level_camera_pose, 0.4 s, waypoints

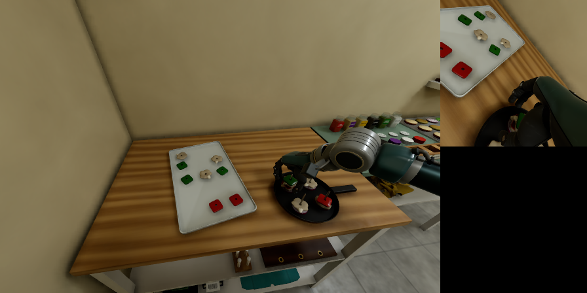R 210 406 345, 1 100 -1, -49 1 87, 48, tips 15 15 125, 24 78 125, 6 78 125, -10 40 64, -21 38 57. Base. Head -14 37. Camera 1373, 0 61 79, 100 0 0
R553602336501600499451501587048t500500500i500500500m500500500r500500500l500500500 B500500500 E500500

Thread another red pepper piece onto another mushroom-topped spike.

R513615339501600499450501587048r500500501l500501502
